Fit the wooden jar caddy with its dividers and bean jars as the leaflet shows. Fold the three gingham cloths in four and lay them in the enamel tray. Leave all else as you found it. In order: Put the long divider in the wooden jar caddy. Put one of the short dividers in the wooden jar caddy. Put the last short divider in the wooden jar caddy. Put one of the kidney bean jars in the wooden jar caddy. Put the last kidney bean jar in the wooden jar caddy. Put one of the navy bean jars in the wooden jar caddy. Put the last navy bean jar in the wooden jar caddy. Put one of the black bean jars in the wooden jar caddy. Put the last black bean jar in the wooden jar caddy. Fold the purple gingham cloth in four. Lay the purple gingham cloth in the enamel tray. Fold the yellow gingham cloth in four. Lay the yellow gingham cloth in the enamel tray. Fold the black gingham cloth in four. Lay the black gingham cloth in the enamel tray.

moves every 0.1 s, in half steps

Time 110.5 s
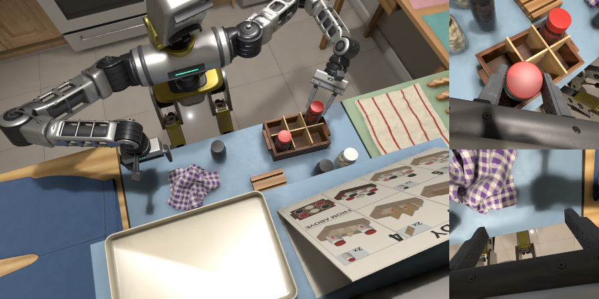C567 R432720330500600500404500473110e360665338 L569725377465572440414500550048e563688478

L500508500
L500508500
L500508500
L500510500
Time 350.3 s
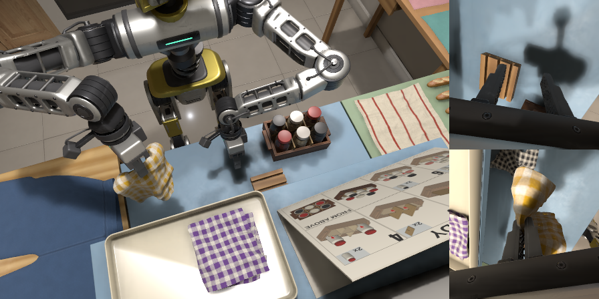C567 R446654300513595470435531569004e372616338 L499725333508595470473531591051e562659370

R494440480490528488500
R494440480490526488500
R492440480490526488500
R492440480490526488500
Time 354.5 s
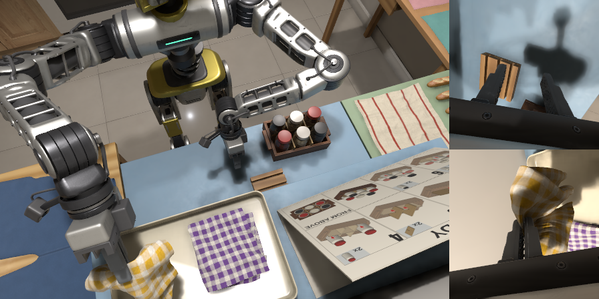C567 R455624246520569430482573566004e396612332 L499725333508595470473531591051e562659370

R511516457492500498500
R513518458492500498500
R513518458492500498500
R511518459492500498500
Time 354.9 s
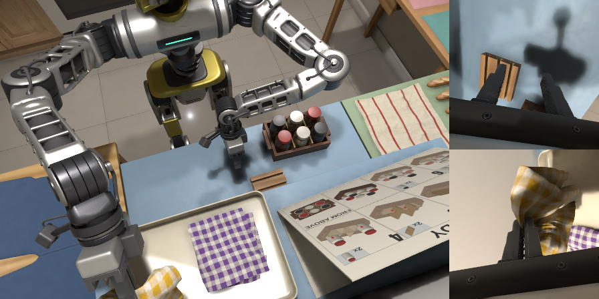C567 R458628236521565427482576562004e402616329 L499725333508595470473531591051e562659370

R510518463494500499500
R510514465495500497500
R510510474495500497500
R506508483496500499500
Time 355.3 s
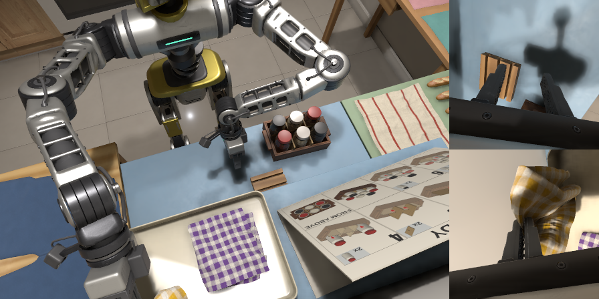C567 R460631230522562424484579559004e408620327 L499725333508595470473531591051e562659370

R502504492
hold
hold
hold
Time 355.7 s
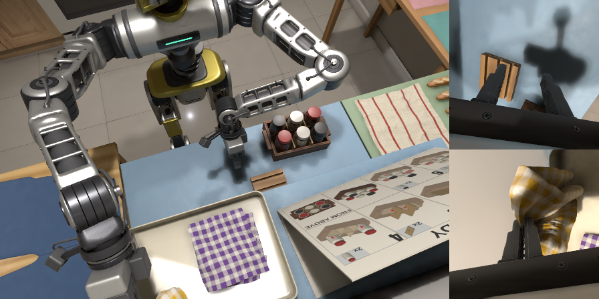C567 R460631229522561424483579559004e409620327 L499725333508595470473531591051e562659370

hold
hold
R500504502
R500510502
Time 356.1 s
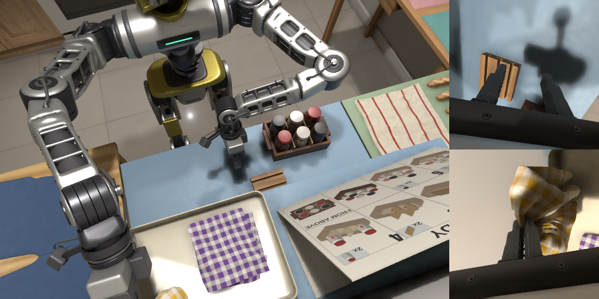C567 R460632229522561424484579559004e408621327 L499725333508595470473531591051e562659370

R499516504502500500500
R498522508
R497524514504500501500
R494524519508498502500
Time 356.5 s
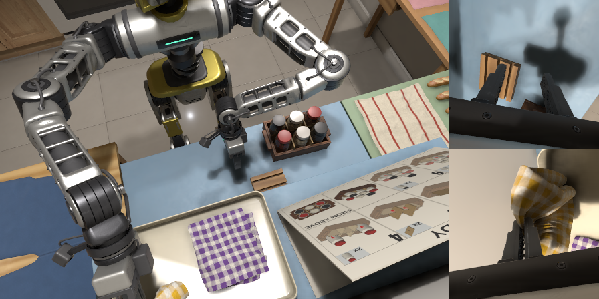C567 R459637232521563426483577561004e404621326 L499725333508595470473531591051e562659370

R495522523510498502500
R492520525509500504500
R492518527509500504500
R492516527510500502500
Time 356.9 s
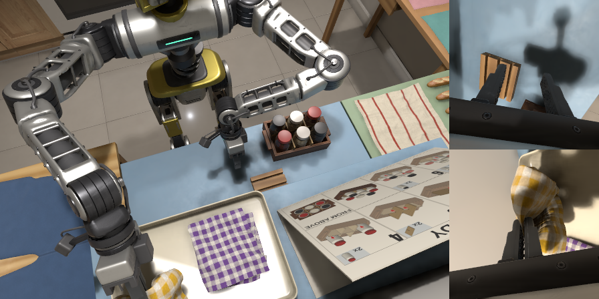C567 R458641237520569431481572566004e400621327 L499725333508595470473531591051e562659370

R492514527510500502500
R492516529512500503500
R492516529512500503500
R492516527511500505500
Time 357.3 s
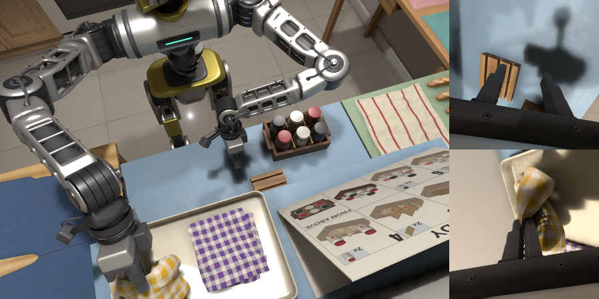C567 R456645244519575437479566572004e396620328 L499725333508595470473531591051e562659370

R492516525511500505500
R495514523510500502500
R496510518508500502500
R495506511
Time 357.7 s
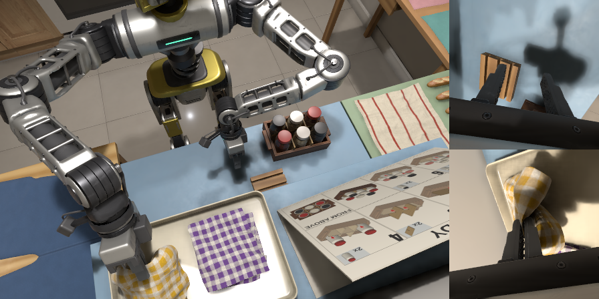C567 R455647248517579442478561576004e394620328 L499725333508595470473531591051e562659370

R497504505502500500500
hold
R502500500
hold
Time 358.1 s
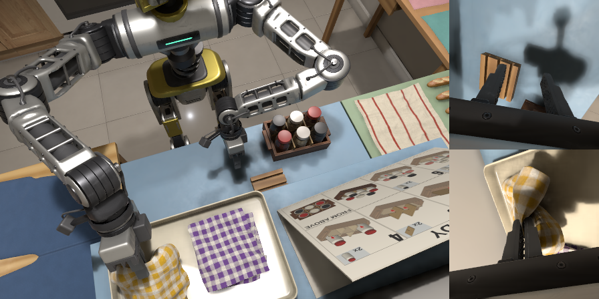C567 R455648249517580442478560577004e393620328 L499725333508595470473531591051e562659370

hold
hold
R499502504502500500500
R501506506
R500510510504502501500
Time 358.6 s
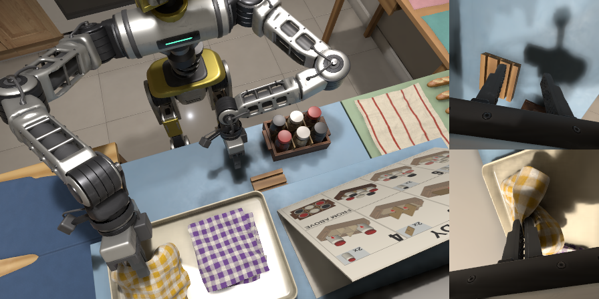C567 R455648249517580443478560577004e393620328 L499725333508595470473531591051e562659370

R499516514506502501500
R500518518506500501500e495494503
R500520520505500503500
R500518520505500503500
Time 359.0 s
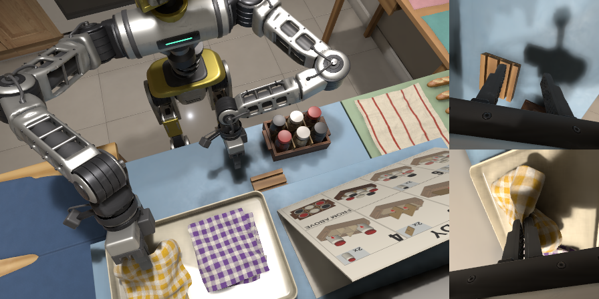C567 R455652253515583446477556579004e392619329 L499725333508595470473531591051e562659370

R498520518508500502500
R497522516510500502500
R495524515508500502500
R493524513508500502500
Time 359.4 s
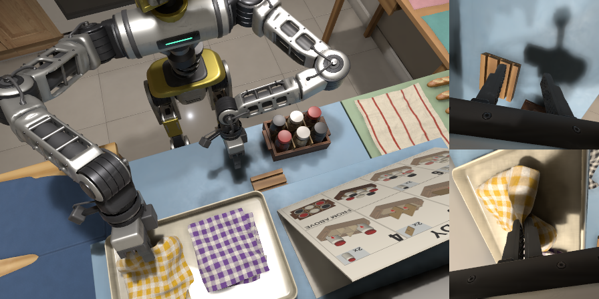C567 R454657257514586451476551582004e390620328 L499725333508595470473531591051e562659370

R489522512508500502500
R489522512508500502500
R488522510508500502500
R490522508507500504500
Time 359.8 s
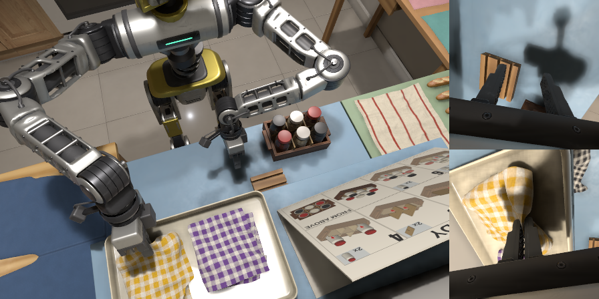C567 R452662259513589456476546585004e388622328 L499725333508595470473531591051e562659370

R492520508507500504500
R494516507506500501500
R495510505
hold
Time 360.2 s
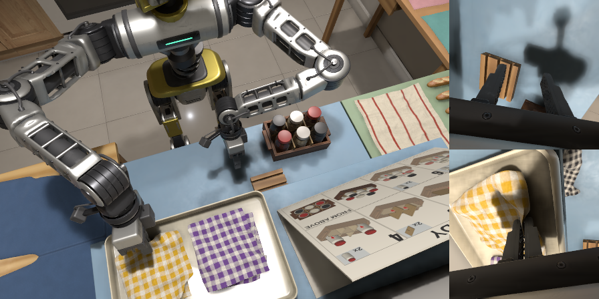C567 R450665261512590459475543587004e387623328 L499725333508595470473531591051e562659370

hold
R500500500
hold
R500500500502500500510
R500498500502500500508
R500498502500500500511
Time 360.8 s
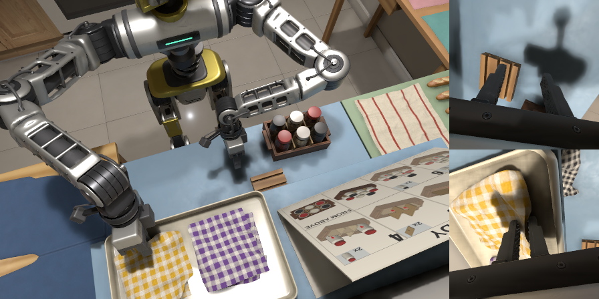C567 R450665261512591460475542587013e388623328 L499725333508595470473531591051e562659370

R500496502
R498494502
hold
hold
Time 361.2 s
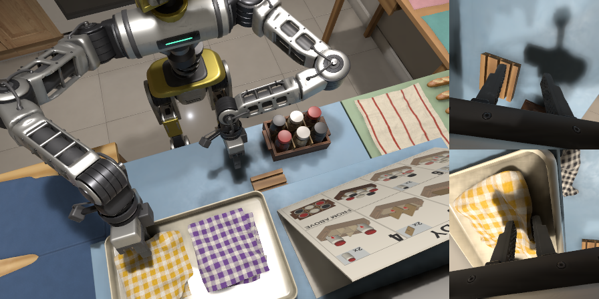C567 R450664261512591459475542587024e387623328 L499725333508595470473531591051e562659370

hold
R500494500
R500484500500500500503
R502472502
R502464502
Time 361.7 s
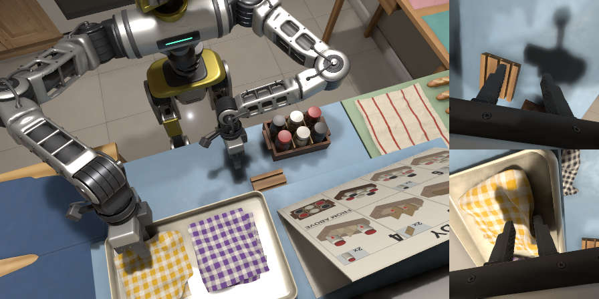C567 R450661261512591459475542587027e388622328 L499725333508595470473531591051e562659370

R496460507498500500500
R491458514498500500504
R483464521498500500500
R478470526496500499503
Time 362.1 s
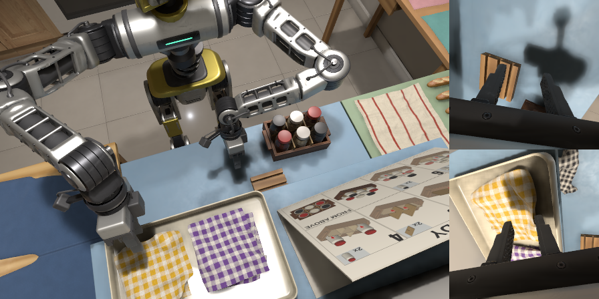C567 R448652264512590458475544587031e386618331 L499725333508595470473531591051e562659370

R475478531
R472482535498500500503
R472484535
R472484533
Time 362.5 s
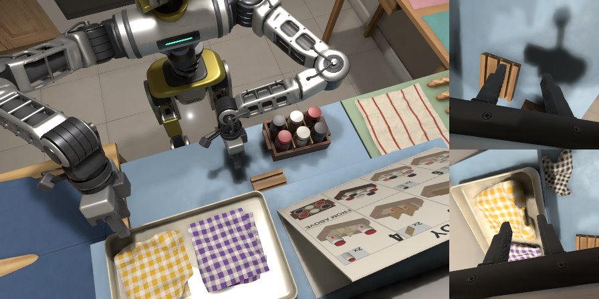C567 R442648272512589456475546586037e377617335 L499725333508595470473531591051e562659370

R475486531498500500500e467492521
R477490530498500500503
R483492523
R489494514
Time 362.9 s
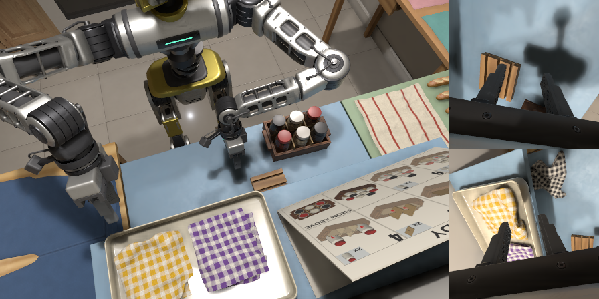C567 R437645278513588455476547585040e371616339 L499725333508595470473531591051e562659370

hold
hold
R500498500
hold
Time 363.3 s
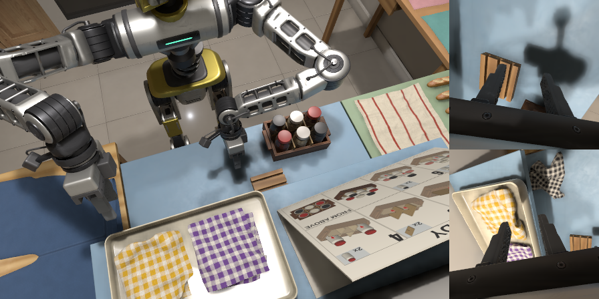C567 R436645279512589455476546585040e370616339 L499725333508595470473531591051e562659370

R500500500
hold
R503502497498500500500
R506502489496500499500
R515504481494500499503
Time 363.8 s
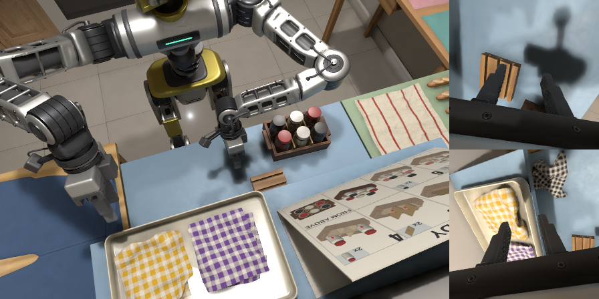C567 R437645277513588453476548584042e370616339 L499725333508595470473531591051e562659370

R523506470493500496500
R529508463491500496500
R531508460488500497500
R532510458488500497500
